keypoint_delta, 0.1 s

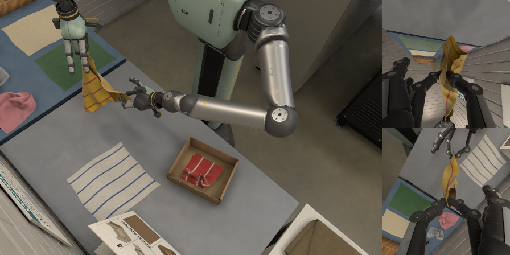R -290 798 741, 10 99 -5, -4 -5 -100, 0, tips 0 -6 145, 23 78 145, 0 9 148, -23 87 141. L -173 977 689, -79 49 37, -45 -5 -89, 0, tips 0 8 146, 23 -77 145, 0 -9 148, -23 -77 145. Base. Camera 1202, 7 86 50, 100 -8 0

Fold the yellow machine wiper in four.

R498502501506499497502499497t500517491i500501500m500471485r500502499 L506476488513521497514521496t500481490i500500500m500528484r500500500 B500500500
